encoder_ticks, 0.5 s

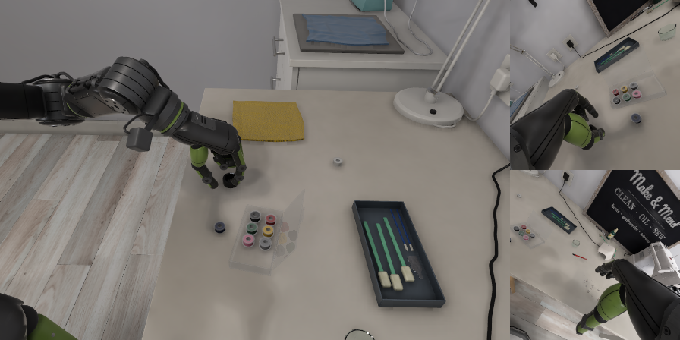R joints 111 30 -79 122 -100 100 -90, 397 -55 215, 0 0 -100, 100 0 0, 96, tips 15 -12 123, 21 106 124, 4 106 125, -13 107 122, -28 104 102. L joints 30 55 -20 120 38 -84 43, 492 319 49, 12 0 -99, -98 -14 -12, 13, tips 15 -27 124, 15 -66 126, 6 -44 74, -10 -40 65, -21 -39 59. Torso joints 251. Camera 544 -120 465, 0 75 -66, 100 1 2
3310,2390,1146,3441,905,3180,1027,96,15,-12,123,21,106,124,4,106,125,-13,107,122,-28,104,102,2384,2676,1825,3419,2485,1089,2537,13,15,-27,124,15,-66,126,6,-44,74,-10,-40,65,-21,-39,59,251

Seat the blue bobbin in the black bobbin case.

3310,2389,1146,3441,905,3181,1028,96,15,-12,123,21,106,124,4,106,125,-13,107,122,-28,104,102,2516,2486,1672,3422,2276,778,2774,19,15,-23,124,15,-70,126,6,-44,73,-10,-40,66,-21,-39,59,251
